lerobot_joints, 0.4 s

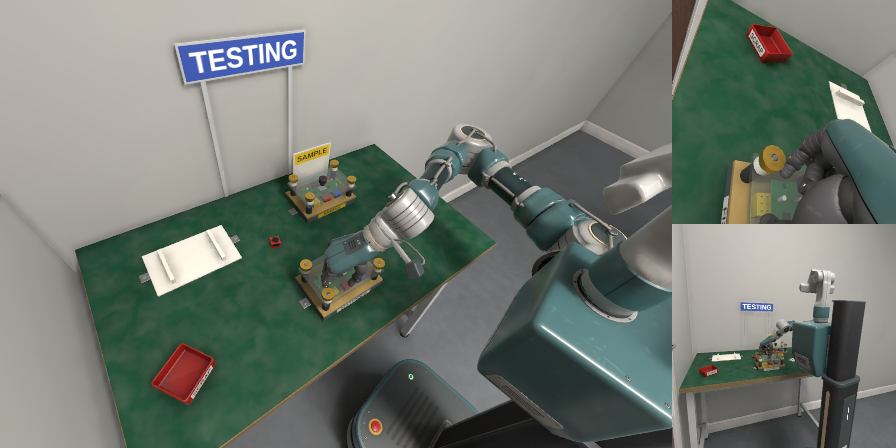R joints 89 25 -86 125 64 -67 49, 391 118 874, 0 0 -100, 57 82 0, 22, tips 15 22 124, 14 75 126, 6 44 74, -10 40 66, -22 39 59. Torso joints 557. Base. Camera 212 425 1460, 39 -54 -75, -73 -68 12
{"j1.pos": 88.9, "j2.pos": 25.5, "j3.pos": -86.4, "j4.pos": 125.4, "j5.pos": 63.6, "j6.pos": -67.4, "j7.pos": 49.4, "grip.pos": 23, "thumb_x.pos": 15.2, "thumb_y.pos": 22.4, "thumb_z.pos": 124.0, "index_x.pos": 14.1, "index_y.pos": 74.8, "index_z.pos": 125.8, "middle_x.pos": 6.5, "middle_y.pos": 44.0, "middle_z.pos": 74.2, "ring_x.pos": -9.9, "ring_y.pos": 40.4, "ring_z.pos": 66.0, "little_x.pos": -21.6, "little_y.pos": 39.0, "little_z.pos": 59.3, "t1.pos": 557.0, "forward.pos": 0.0, "left.pos": 0.0, "turn_left.pos": 0.0}

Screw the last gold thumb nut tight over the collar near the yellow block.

{"j1.pos": 89.9, "j2.pos": 21.1, "j3.pos": -87.3, "j4.pos": 126.7, "j5.pos": 62.0, "j6.pos": -69.1, "j7.pos": 54.7, "grip.pos": 20, "thumb_x.pos": 15.3, "thumb_y.pos": 21.8, "thumb_z.pos": 124.0, "index_x.pos": 15.0, "index_y.pos": 70.1, "index_z.pos": 125.2, "middle_x.pos": 6.4, "middle_y.pos": 44.0, "middle_z.pos": 74.3, "ring_x.pos": -9.9, "ring_y.pos": 40.4, "ring_z.pos": 65.8, "little_x.pos": -21.4, "little_y.pos": 39.0, "little_z.pos": 59.3, "t1.pos": 556.2, "forward.pos": 0.0, "left.pos": 0.0, "turn_left.pos": 0.0}
